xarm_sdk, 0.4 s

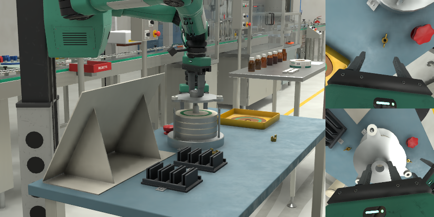R 467 -165 184, 0 0 -100, -50 86 0, 44. L 474 48 55, 0 0 -100, -100 -7 0, 77. Base. Camera 342 -1879 477, 1 98 -20, 100 -1 0
right.set_servo_cartesian([467.1, -165.4, 183.9, -180.0, 0.1, -149.8])
right.set_gripper_position(338)
left.set_servo_cartesian([473.7, 47.9, 55.0, 180.0, 0.0, -86.1])
left.set_gripper_position(598)
base.move(0.0, 0.0, 0.0)

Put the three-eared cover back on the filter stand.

right.set_servo_cartesian([466.7, -164.9, 183.1, -180.0, 0.2, -149.8])
right.set_gripper_position(261)
left.set_servo_cartesian([473.4, 48.0, 55.2, 180.0, 0.0, -86.1])
base.move(0.2, 0.0, 0.0)
